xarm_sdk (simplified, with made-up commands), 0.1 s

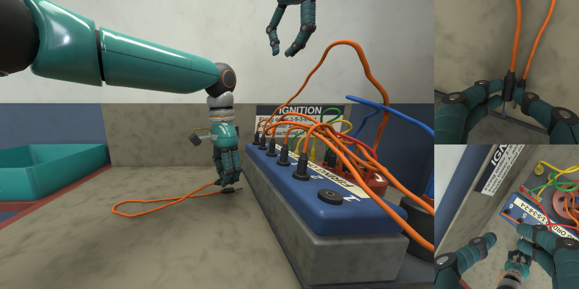R 610 -212 1225, 37 -1 -93, -77 -56 -30, 25, tips 0 -21 145, 12 20 147, -12 20 146. L 546 -55 898, 4 -7 -100, 93 36 1, 9, tips 0 15 145, 12 -11 147, -12 -12 146. Base. Head -4 13. Camera 201 -7 1071, 97 -7 -23, -7 -100 0
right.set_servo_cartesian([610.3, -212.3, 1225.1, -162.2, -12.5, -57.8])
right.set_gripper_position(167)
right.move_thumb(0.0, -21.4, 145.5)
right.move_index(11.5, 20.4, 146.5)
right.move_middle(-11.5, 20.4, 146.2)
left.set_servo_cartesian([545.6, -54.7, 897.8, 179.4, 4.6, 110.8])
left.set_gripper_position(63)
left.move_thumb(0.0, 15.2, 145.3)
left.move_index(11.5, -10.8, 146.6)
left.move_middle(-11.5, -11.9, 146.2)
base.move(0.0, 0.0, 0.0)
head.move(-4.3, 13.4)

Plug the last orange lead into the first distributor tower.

right.set_servo_cartesian([610.4, -211.8, 1224.7, -162.3, -12.5, -57.7])
right.set_gripper_position(172)
right.move_index(11.5, 20.0, 146.8)
right.move_middle(-11.5, 20.7, 146.3)
left.set_servo_cartesian([547.3, -32.3, 927.0, 182.7, 13.6, 127.7])
left.set_gripper_position(0)
left.move_thumb(0.0, 5.0, 141.2)
left.move_index(11.5, -2.2, 143.1)
left.move_middle(-11.5, -4.6, 143.2)
